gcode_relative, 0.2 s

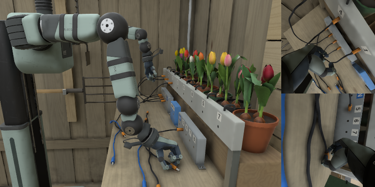R 544 -356 801, 33 -49 -81, 84 55 1, 3, tips 15 27 90, 15 48 91, 5 37 59, -8 34 53. L 554 221 983, 30 -70 -65, 9 -66 75, 12, tips 14 -22 90, 14 -57 91, 6 -37 63, -8 -34 55. Base. Camera 405 -891 1198, 5 96 -26, 100 -6 -1

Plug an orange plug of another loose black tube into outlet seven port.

T1 G91 G1 X0.0 Y0.0 Z0.0 A0.0 B0.0 C0.0 S0.0
T1 M100 (thumb) 0.1 1.0 -0.2
T1 M100 (index) 0.7 -1.5 0.8
T1 M100 (middle) 0.0 0.0 -1.6
T1 M100 (ring) 0.0 0.0 -1.6
T2 G91 G1 X0.0 Y0.0 Z0.0 A0.0 B0.0 C0.0 S12.2
